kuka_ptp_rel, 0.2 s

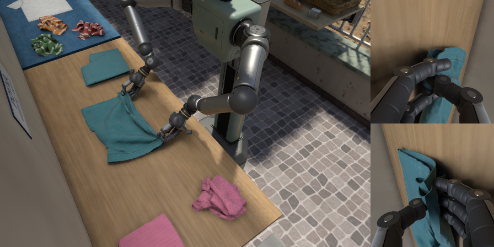R joints 90 45 -137 124 4 -69 -62, 558 -189 887, 81 0 -58, -58 2 -81, 1, tips 0 -7 143, 23 11 146, 0 12 145, -23 12 147. L joints 92 44 -145 126 19 -71 -72, 538 193 887, 82 0 -58, 58 0 82, 0, tips 0 -1 140, 23 15 138, 0 -16 148, -23 14 139. Torso joints 758. Base. Camera 856 879 1898, -35 -53 -77, -83 56 -1

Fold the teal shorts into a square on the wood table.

R: GRIP(12.3)
R: SET_thumb({thumb_x 0.0, thumb_y -24.0, thumb_z 8.2})
R: SET_index({index_x 0.0, index_y 4.2, index_z 0.9})
R: SET_middle({middle_x 0.0, middle_y 20.8, middle_z 9.5})
R: SET_ring({ring_x 0.0, ring_y 4.7, ring_z 0.2})
L: SET_thumb({thumb_x 0.0, thumb_y 8.9, thumb_z 6.2})
L: SET_index({index_x 0.0, index_y -8.7, index_z 3.7})
L: SET_middle({middle_x 0.0, middle_y -6.5, middle_z 2.9})
L: SET_ring({ring_x 0.0, ring_y -8.4, ring_z 3.1})
